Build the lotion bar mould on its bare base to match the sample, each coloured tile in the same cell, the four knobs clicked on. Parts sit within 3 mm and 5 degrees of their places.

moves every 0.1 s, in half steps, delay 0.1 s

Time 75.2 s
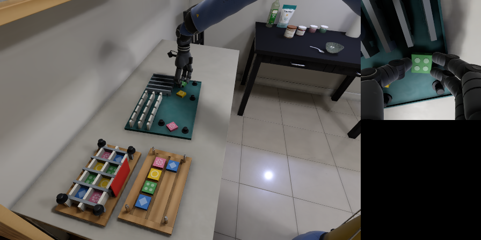C545 R508648477500600500549500587034t500473677i515529678m485529678e578502398

R501460460500512500500
R500474431500518500500
R498482412500522500500
R494488401500524500500
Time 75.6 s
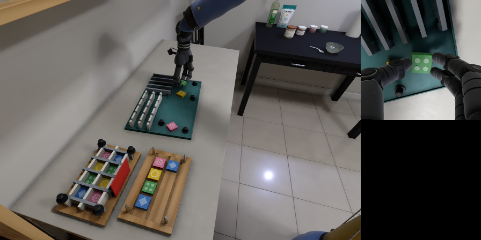C545 R508641466500600500558500582034t500473677i515529678m485529678e582490394

R495490396497526499500
R495488396497528499500e509482496
R495488398499528498500e510486497
R495488398499526498500
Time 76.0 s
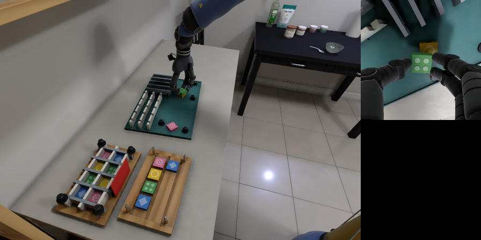C545 R506640446500600500572500570034t500473677i515529678m485529678e585483392

R495490396497526499500
R495490398498526501500
R496490395498526501500
R497488397499526498500
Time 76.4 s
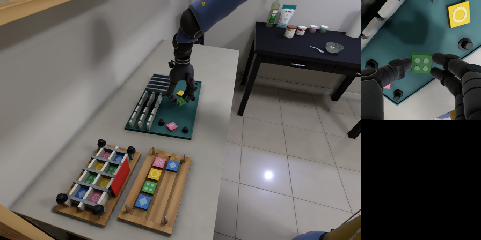C545 R505638420499600501586500552034t500473677i515529678m485529678e590476391

R495488398499526498500
R495490396500528500500
R495490398498528501500e492514506
R497490397497526499500e489518505
